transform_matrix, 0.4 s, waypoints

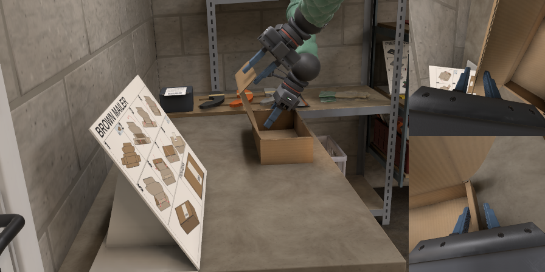R 674 -183 30, 58 -1 -81, -2 -100 0, 32. L 736 20 227, 75 -1 -67, -67 1 -75, 30. Base. Camera 837 1195 463, 3 -95 -32, -100 -1 -6
right matrix: 0.814 -0.017 0.580 0.674 -0.013 -1.000 -0.010 -0.183 0.580 0.001 -0.814 0.030; gripper: 0.032
left matrix: -0.011 -0.666 0.746 0.736 -1.000 0.009 -0.007 0.020 -0.002 -0.746 -0.666 0.227; gripper: 0.030
base: 0.000 0.000 0.000

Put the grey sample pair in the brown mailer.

right matrix: 0.894 -0.211 0.396 0.648 -0.208 -0.977 -0.050 -0.241 0.398 -0.038 -0.917 0.099; gripper: 0.075
left matrix: -0.012 -0.684 0.729 0.706 -1.000 0.003 -0.014 0.084 0.008 -0.729 -0.684 0.264; gripper: 0.049
